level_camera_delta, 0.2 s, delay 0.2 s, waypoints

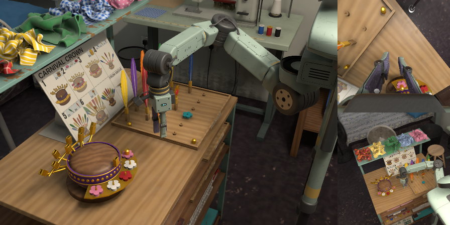R -18 758 1032, 4 100 -3, 31 -4 -95, 23. Base. Camera 874, 0 56 83, 100 -1 0

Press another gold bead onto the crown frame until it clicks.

R576532549496507500501 B500500500
